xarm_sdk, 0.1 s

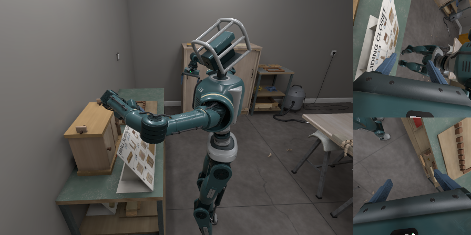R 245 -429 335, 16 0 -99, 99 0 16, 110. L 432 173 350, -30 -59 -75, -84 -21 51, 80. Base. Camera 62 992 840, 17 -86 -49, -98 -20 0
right.set_servo_cartesian([244.6, -428.8, 335.2, 171.0, 0.2, 90.2])
right.set_gripper_position(846)
left.set_servo_cartesian([431.7, 173.3, 349.8, 145.8, -25.7, -59.5])
left.set_gripper_position(617)
base.move(0.0, 0.0, 0.0)

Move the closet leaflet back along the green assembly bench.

finish()
